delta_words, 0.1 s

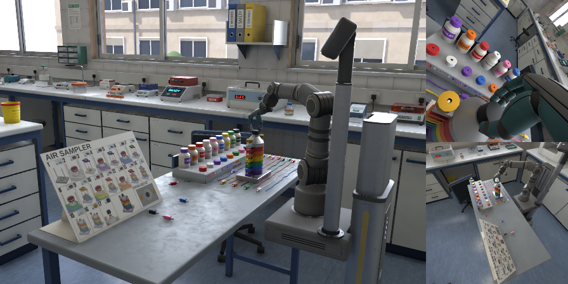R 196 382 1793, 2 100 -1, -67 2 75, 32, tips 12 16 105, 18 60 106, 3 61 105. Base. Camera 606, 0 24 97, 100 -1 0

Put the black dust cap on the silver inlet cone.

R right 4 up 12 away 1 tipaway 1 tipleft 1 open 14t501493500i500510500m500508500 B500500500
